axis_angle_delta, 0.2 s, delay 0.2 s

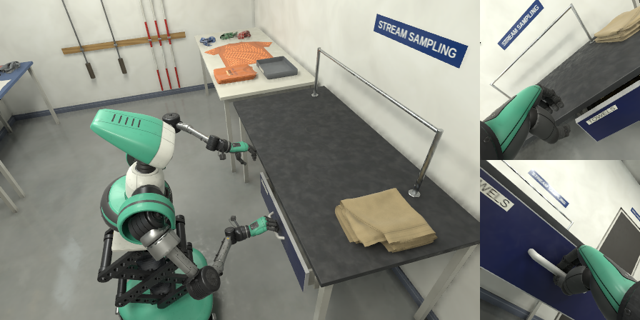R 598 -82 686, 82 -1 -57, 57 2 82, 0, tips 15 41 123, 21 48 123, 5 48 121, -12 51 119, -28 56 109. L 553 204 887, 38 1 -93, -93 -1 -38, 36, tips 15 -21 124, 21 -72 125, 4 -73 125, -13 -73 121, -28 -74 109. Base. Camera 302 -951 1830, 14 77 -62, 97 -23 -7

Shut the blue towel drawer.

right position: 0.4 -0.1 0.3; rotation: 0.84 0.16 -0.52 0.6; thumb: 0.5 3.3 -1.8; index: -0.2 -1.4 -0.7; middle: 0.0 -0.1 -0.1; ring: 0.1 0.0 0.0; little: 0.1 -0.6 -0.2
left position: -0.1 0.0 0.1; gripper: 3.6; thumb: 0.0 0.0 0.0; index: 0.0 0.0 0.0; middle: 0.0 -0.1 0.0; ring: 0.0 0.0 0.0; little: 0.0 0.0 0.0
base: 0.0 0.0 0.0
